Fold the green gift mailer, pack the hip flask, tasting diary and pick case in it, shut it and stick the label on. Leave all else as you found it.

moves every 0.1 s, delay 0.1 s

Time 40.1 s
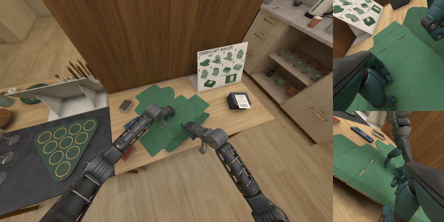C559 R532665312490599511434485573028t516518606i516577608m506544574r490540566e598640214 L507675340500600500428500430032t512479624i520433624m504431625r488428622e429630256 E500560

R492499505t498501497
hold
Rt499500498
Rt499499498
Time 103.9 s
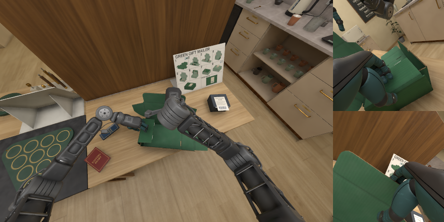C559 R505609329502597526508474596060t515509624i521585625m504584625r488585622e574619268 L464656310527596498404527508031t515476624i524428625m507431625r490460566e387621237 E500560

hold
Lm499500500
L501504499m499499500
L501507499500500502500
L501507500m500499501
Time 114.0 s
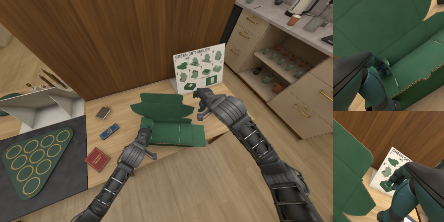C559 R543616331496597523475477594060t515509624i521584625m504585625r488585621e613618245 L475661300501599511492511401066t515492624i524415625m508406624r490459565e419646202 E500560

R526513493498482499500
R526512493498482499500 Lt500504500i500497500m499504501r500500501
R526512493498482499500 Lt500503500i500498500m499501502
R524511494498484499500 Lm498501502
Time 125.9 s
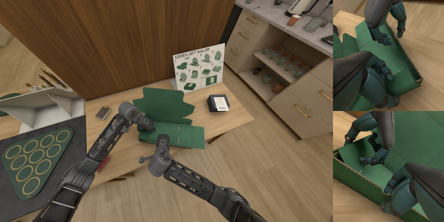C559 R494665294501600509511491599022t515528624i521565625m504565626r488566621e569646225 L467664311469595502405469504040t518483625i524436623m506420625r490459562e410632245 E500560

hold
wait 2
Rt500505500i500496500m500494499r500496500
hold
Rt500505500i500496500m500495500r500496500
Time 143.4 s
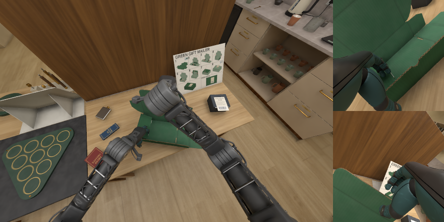C559 R499595331503597526511474596035t515523624i521572625m504573625r488573621e558618270 L468660298501600503465503407072t515497624i524410625m507409625r490460566e405641206 E500560

R511510462499498500500t501515497i500492498m500497499e476538462
R513522463497498500500t500502500i500497500m500499500e483540455
R515532466496498500500t499495501i500502501e508531463
R516538469495497500500t499491502e528525470 Lm499501500
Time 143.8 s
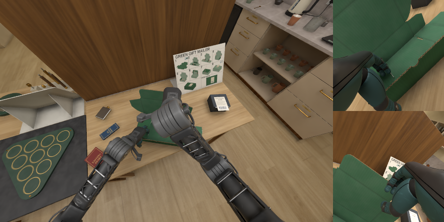C559 R505601315501597524509476597025t516529623i521568625m504571625r488572622e554633254 L468660298501600503465503407073t515497624i524410625m507407625r490460566e405641207 E500560

R517541470495496500500e534523468 Lm499502500
R514542471495495500500
R507544475495498500500
R501546480495501500500 Lm500502500
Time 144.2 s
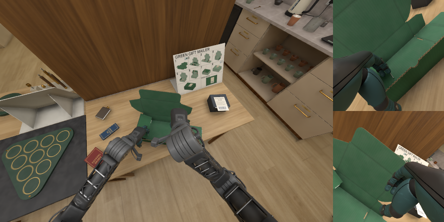C559 R510617304500598518503482598034t515523625i521571626m504572625r488572622e565640242 L468660298502600503465503407072t515497624i524410625m506408625r490460566e405641206 E500560

R496549485495502500500
R494550487496503500500 Lm500502500
R493549489497504500500 Lm500502500
R494548490497503500500e510504477
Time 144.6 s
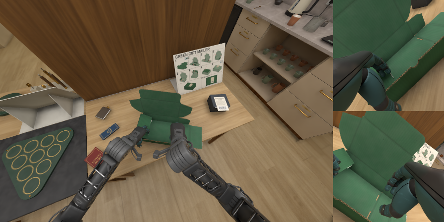C559 R510638296501599511506489599034t515522625i521571626m504572625r488572622e572645227 L468660298502600503465503407072t515497624i524410625m506409625r490460566e405641206 E500560

R495543494498503500500e510502482
R497537498
R498532499e503502483
R499528500e502503484
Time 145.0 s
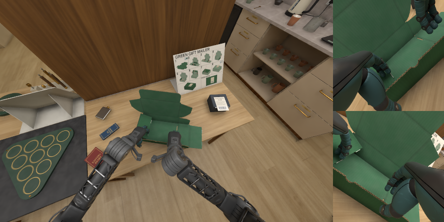C559 R507658294501600508510491599034t515522625i521571626m504572625r488572622e576647217 L468660298501600503465503407072t515497624i524410625m506410625r490460566e405641206 E500560

R500517500
R500506500
hold
R500500500
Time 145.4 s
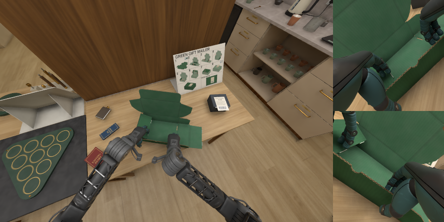C559 R507664294501600508510491599034t515522625i521571626m504572625r488572622e576647215 L468660298501600503465503407071t515497624i524410625m506410625r490460566e405641206 E500560

Rt500507500i500494500m500496501r500495500
R500499500i500493500
R500498500t500507500i500493500m500495500r500494500
Rt500505500i500493500m500494500r500494500
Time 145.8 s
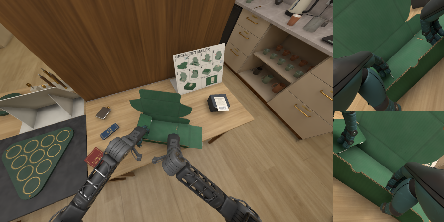C559 R507664294501600508510491599024t515528625i521566626m504568626r488568622e576647215 L468660298501600503465503407072t515497624i524410625m506410625r490460566e405641206 E500560

R500499500t500505500i500493500m500494500r500494500
R500498500t500505500i500493500m500494500r500494500
Rt500505499i500493499m500494499r500494500
Rt500505499i500493499m500494499r500494500
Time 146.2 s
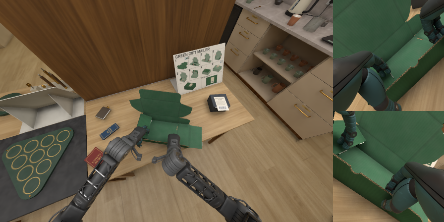C559 R507663294501600508510491599009t515535625i521556626m504560625r488559622e576647215 L468660298501600503465503407072t515497624i524410625m506410625r490460566e405641206 E500560

R500501500t500505500i500494500m500495500r500494500
Rt500501500m500495500r500494500
R500502500t500498500i500499499m500495500 Lm499500501
R500503500t500505498i500495498m500499499r500494499
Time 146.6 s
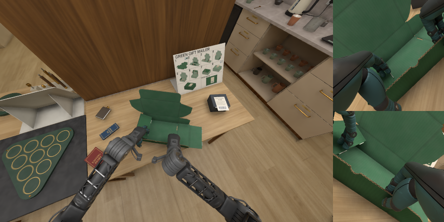C559 R507664294501600509510491599002t515536625i521552626m504553625r488552622e576647215 L468660298501600503465503407072t515497624i524410625m506410625r490460566e405641206 E500560

R500504500t502519494i499489496m500497498r500495500
R500505499t504531487i498484493m501495497r500496500
R500506498t505535483i498482491m501493496r501495498 Lm500499500
R500507499t504534483r501493497
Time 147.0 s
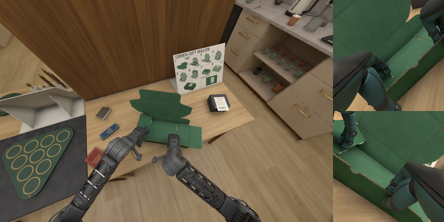C559 R507664294501600509510491599000t515538624i523550625m504551623r487549623e576647215 L468660298502600503465503407071t515497624i524410625m506410626r490460566e405641206 E500560

R499508499m500496498
R500508499i498481491
Rr502493496
hold
Lm500499500
L500500500499500501500m500499499
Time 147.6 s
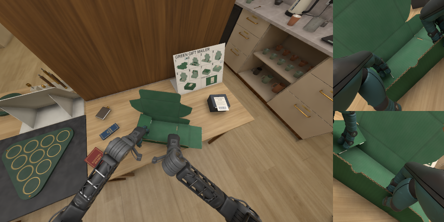C559 R507664294501600509510491599000t515539624i521550626m504551623r487549622e576647215 L468660298501600503465503407072t515497624i524410625m506410626r490460566e405641206 E500560

L499499502494502503500
L498497505488505505500
L497495507486508506500
L495495507487510506500
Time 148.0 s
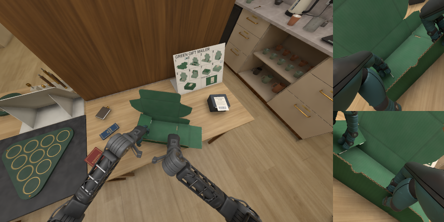C559 R507664294501600509510491599000t515539624i521550626m504551623r487549622e576647215 L467660299497600494461494408072t515497624i524410625m507410624r490460566e406641213 E500560

L494496507489513506500m499499501
L494496508491515505500m499499501
L492497508494516504500
L491498507496517502500m499498501
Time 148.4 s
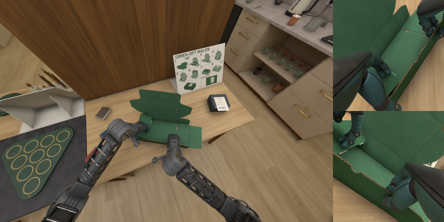C559 R507664294501600509510491599000t515539624i521550626m504551623r487549622e576647214 L465657302485597479444474421072t515497624i524410625m507410625r490460566e405637229 E500560

L491499507498518501500
L492500508500518501500
L492500508500518500500
L492500508500518500500
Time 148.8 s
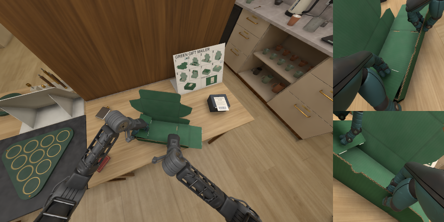C559 R507664294501600509510491599000t515539624i521550626m504551623r487549622e576647215 L462657305479596482427472437072t515497624i524410625m507409625r490460566e403635233 E500560

R500508499 L492500508500517500500
L492501508500517500500
Rt505532484r502492496 L492501509500518501500
L493500509500518501500m498501500
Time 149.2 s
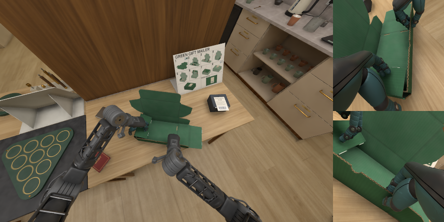C559 R507664294501600509510491599000t515539624i521550626m504551623r487549622e576647215 L458656309475596489411473462073t515497624i524410625m507408625r490460566e400631239 E500560

L494501509500517501500
L494501509500517501500m498502500
L494500510500518500500
L494501510500518500500m499503500
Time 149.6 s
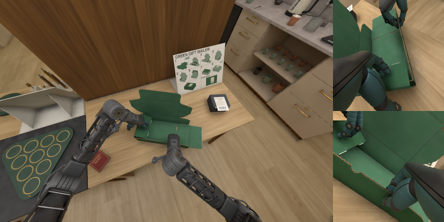C559 R507664294501600509510491599000t515539624i521550626m504551623r487549622e576647215 L456656313473596496405472484073t515497624i524410625m506408625r490460566e400628243 E500560

L495501509500518501500
L495500509500517501500
L496501506500510501500
L498501502500503501500m500504501
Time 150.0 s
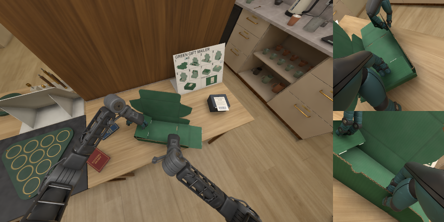C559 R507664294501600509510491599000t515539624i521550626m504551623r487549622e576647214 L454655317473596504405473513073t515497624i524410625m506408625r490460566e401624249 E500560

hold
hold
R500509499t504532484r502491495 L500503499500500502500t500496500i500504500m500506500
R500510499 L501505499500500503500t500488500i500512500m500512500
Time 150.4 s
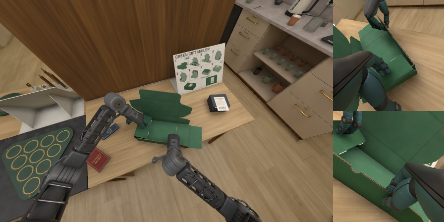C559 R507664294501600509510491599000t515539624i521550626m504551623r487549622e576647215 L454655318473596504405473514072t515497624i524410625m506408626r490460566e401624249 E500560

Ri498480490m500495497r501495498 L501506499501499503500i500512500m500512500
L500507498501499504500t500490500i500510500m500512500
L499508498t500497500i500505500m500507500
L498509499500499504500t500498500i500505500
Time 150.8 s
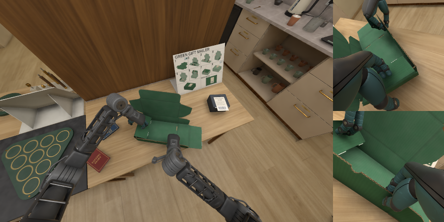C559 R507664294501600509510491599000t515538624i522550626m504551623r487549622e576647214 L456656317471596505405470514053t515485625i524419626m506415625r490460566e401624249 E500560

R500510499 L498510499500499505500t500499500m500505500
L498512498500500505500m500505500
L498514498500500505500t500501500i499500500m500502500
L498515498501499505500t500495499i499502500m500502500
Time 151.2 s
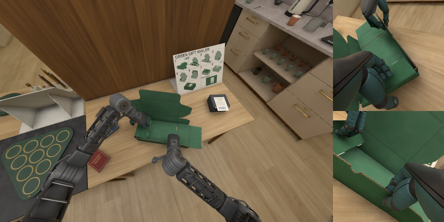C559 R507664294501600509510491599000t515538624i522550625m504550623r487549622e576647214 L458657317468595505406468514046t515483625i524423625m507421625r490460566e403625250 E500560

L497517498t501488498i499504500m500504499r500500497
L499511498m500505499
L499509499t500504501i500499501m500501501r500500501
L498508499500500501500i501496501m500499501
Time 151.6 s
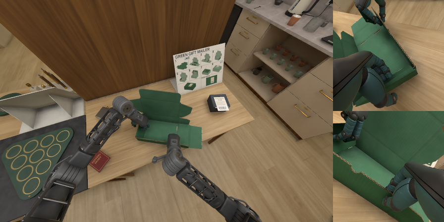C559 R507664294501600509510491599000t515538624i522550626m504551623r487549622e576647215 L458662317465594505407465513033t516474623i523427625m507425624r490460563e403625250 E500560

Li501496501
L499502500
hold
hold
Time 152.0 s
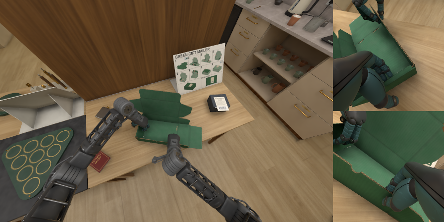C559 R507664294501600509510491599000t515538624i522550626m504551623r487549622e576647215 L457664317464593505408464513044t515482625i524422626m507423625r490460566e403626249 E500560

L501504500t500493500i499506500m500499501
L502508500
L502510499i500501499
L501510499t500495500
L500509499t500495500i500498500
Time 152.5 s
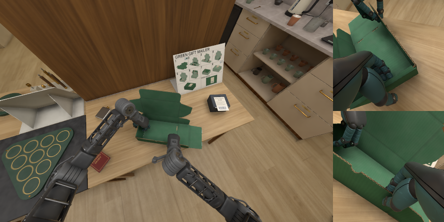C559 R507664294501600509510491599000t515538624i522550626m504551623r487549622e576647215 L458666317464593505408464513037t515476625i524426626m507422626r490460566e404626249 E500560

L500509499m500501499
L499507499t500495499
L498505499t500496500
L498504499
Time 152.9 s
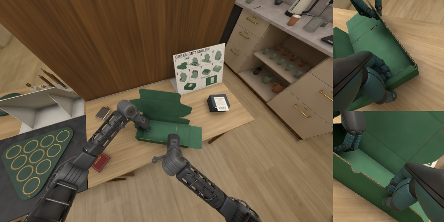C559 R507664294501600509510491599000t515538624i522550626m504551623r487549622e576647215 L459669317464593506408464513032t515471625i524424626m507423625r490460565e405627249 E500560

Lt500498500
L498503499t500496499i500504500m500502500
L498504499t501483494i499510498m499508498r500500499
Lt503472488i499516496m499514496r500500497
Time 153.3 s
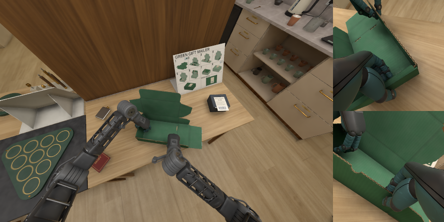C559 R507664294501600509510491599000t515538624i522550626m504551623r487549622e576647214 L459670317464593506408464513027t516467624i524426626m507424625r490460565e405627248 E500560

L498504499t503471487i498515496m499514496r500500497
L499502499t503472487i499510498m500510497r500500497
Lt503471487i500504500r500499498
L500501499m500503500
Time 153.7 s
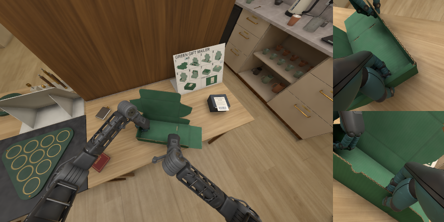C559 R507664294501600509510491599000t515538624i522550626m504551623r487549622e576647214 L459670317463593506408463514006t515461622i522439623m506439621r490457563e405627249 E500560

Lt504472486i500504499r500500497
Lm500504499r500500497
Lm500505498r500500497
Lt502479491i499504499m500504499r500500498
L501500498t501493498i500501500m500501500r500501500
L501498498500500498500t500501500i500499500m500499500r500501501
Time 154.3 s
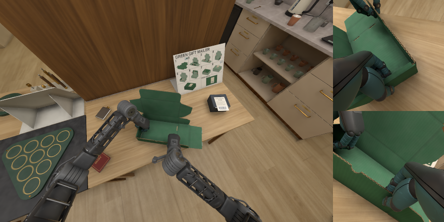C559 R507664294501600509510491599000t515538624i522550626m504551623r487549622e576647214 L459670317463593506408463514006t516459622i523438623m506438622r490454561e405627249 E500560

L501495499499500495500
L500493499499499491500
L498492500498499488500m500501500
L496493500498500486500t500496499i500502500
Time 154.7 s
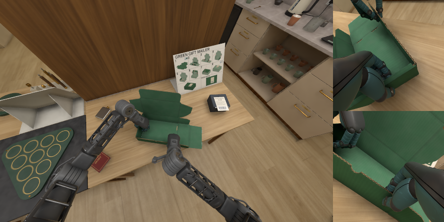C559 R507664294501600509510491599000t515538624i522550626m504551623r487549622e576647215 L459668317472596504405472514013t515464624i523436624m506436622r489455563e404627247 E500560

L495494502498500484500t501494498i500503499
L494496502498499483500t501492498m500503499e499506490
L494496502499499489500t500490497
Lt500487496i499504499
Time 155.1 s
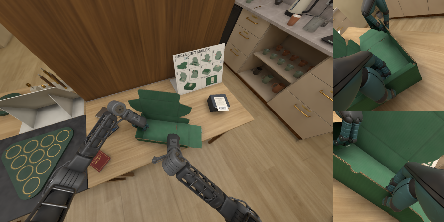C559 R507664294500600509510491599000t515539624i522550626m504551623r487550622e576647215 L459667317492600501401492515017t516468625i523436624m506436623r489453564e403629244 E500560

L497498503t500485495m499503498
Lt500483494
Lt500482494i500504499r501503498
Lt500490497i500498501m501496503r501508501
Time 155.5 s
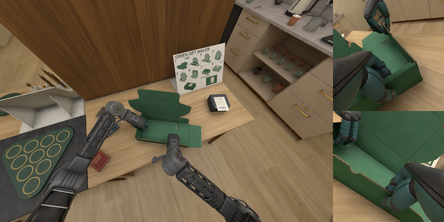C559 R507664294500600509510491599000t515539624i522550626m504551623r487550622e576647215 L459667317495600501401495516016t516468625i523437624m505437622r489453564e403629243 E500560

L497498502500498498500t500489497i500499501m501497503r501506501
L496499502499498497500t500485495i500502499m501501501r500503499
L496501501t500483495i499506499m500505499
hold
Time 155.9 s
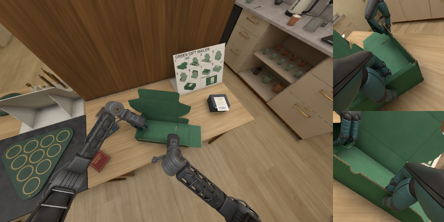C559 R507664294500600509510491599000t515539624i522550626m504551623r487550622e576647215 L459667317496600500401496515020t516469625i523435625m506435624r490456566e403629243 E500560

L496502501i499504499m500503499r500500496
L496504502500499498500i500503499
L496505502
L497506501r500501496
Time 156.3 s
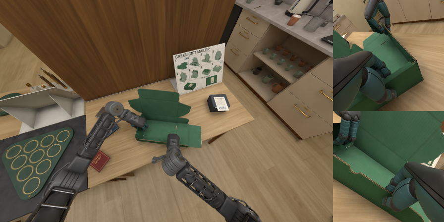C559 R507664294500600509510491599000t515539624i522550626m504551623r487550622e576647215 L459667317497600501401497516017t516469625i523436624m506437624r489454565e403629243 E500560

L497508501r500501496
L497509501499498499500
L497509501
L496511501t500483495
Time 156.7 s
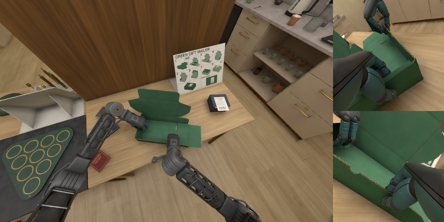C559 R507664294500600509510491599000t515539624i522550626m504551623r487550622e576647215 L459668317497600501401496516016t516468625i523437624m506438623r489452563e403630243 E500560

L496512501
L496513501
hold
hold
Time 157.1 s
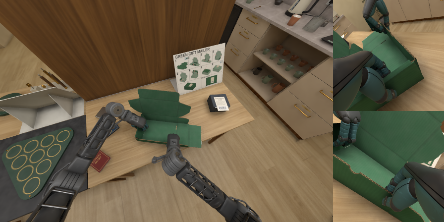C559 R507664294500600509510491599000t515539624i522550626m504551623r487550622e576647215 L460669317496600503401496516016t517469625i523438624m506438623r489452562e403630243 E500560

hold
L495513500
hold
L495514500
hold
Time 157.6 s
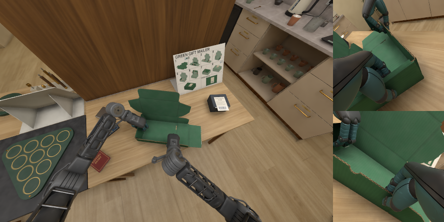C559 R507664294500600509510491599000t515539624i522550626m504551623r487550622e576647215 L460669317496600503401495516017t517470625i523438624m506438623r489453561e403630242 E500560

L495515500
hold
L494515500
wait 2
L494515500
hold
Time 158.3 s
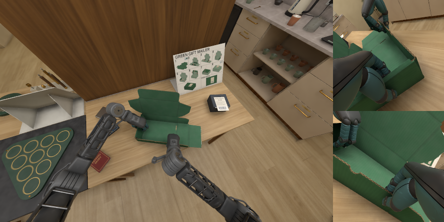C559 R507664294500600509510491599000t515539624i522550626m504551623r487550622e576647215 L460669317496600504401495516017t517470625i523438624m506438623r489453561e403630243 E500560

L494516500
hold
L494516499
L494516499m500499500
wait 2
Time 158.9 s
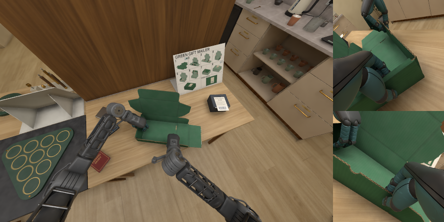C559 R507664294500600509510491599000t515539624i522550626m504551623r487550622e576647215 L460670317495600504402495517017t517470625i523438624m506438623r489453561e403630243 E500560

hold
L494516499
L494517499
hold
L493516498
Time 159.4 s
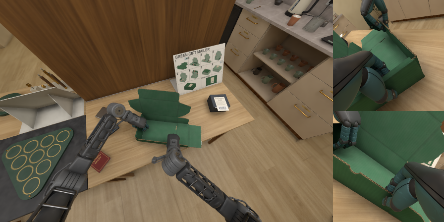C559 R507664294500600509510491599000t515539624i522550626m504551623r487550622e576647214 L460671318495600503402494516017t516470625i523439624m506437623r489452562e403630243 E500560

L494513498
hold
hold
hold
R499500499500500500500 L499500499500500500500
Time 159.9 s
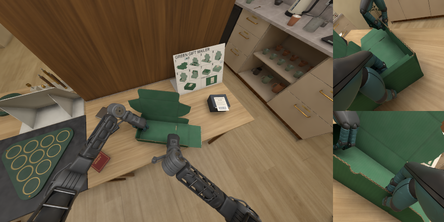C559 R507664294500600509510491599000t515539624i522550626m504551623r487550622e576647214 L460672318495600503401495516016t516469625i523439624m506437623r489452562e404630243 E500560

hold
Rr502493497 L500501499
hold
hold
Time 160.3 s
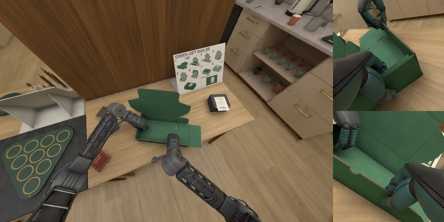C559 R507664294500600509509491599000t515539624i522550626m504551623r487550623e576647215 L459671318493600503402493517015t516469625i523439624m506437623r489452562e404630243 E500560

hold
R502506499499501500500t504530486i497482491m501495498 L499506500498497495500
R503510498t503526489i497484493m500497499r501494497 L498509500497496493500
R503510498t503523491i498486494r501495497 L497510499
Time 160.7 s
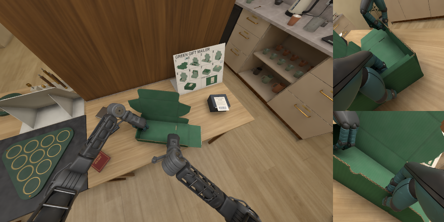C559 R507664294500600509510491599000t515538624i523550626m504551623r487550623e576647214 L460672317498600501401498515017t516470625i523439624m506437623r489452562e404630242 E500560

R503510498499501499500t502521492i497488495m500498500r501495498
Rt501519492i495489495m500499499r501496498 L497510499498498498500
Rt500518493i495490496 L497509499
Rt501517494
